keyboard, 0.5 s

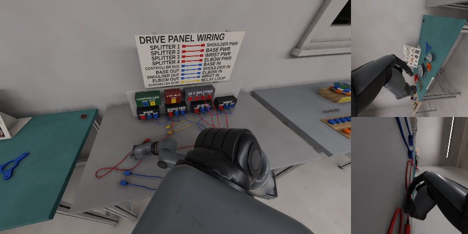R -210 590 343, -51 61 60, -83 -19 -52, 1, tips 17 33 107, 25 57 109, 6 43 67, -13 41 59. L -597 312 -205, -77 64 -5, 21 19 -96, 15, tips 17 -24 123, 25 -69 125, 6 -44 75, -13 -40 66. Base. Head -62 44. Camera 598, 0 69 72, 100 0 0

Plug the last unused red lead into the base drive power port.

R> r25 w3 x1 thumb 1 6 -3 index 0 -6 -3 middle 0 1 -1 ring 0 1 -1
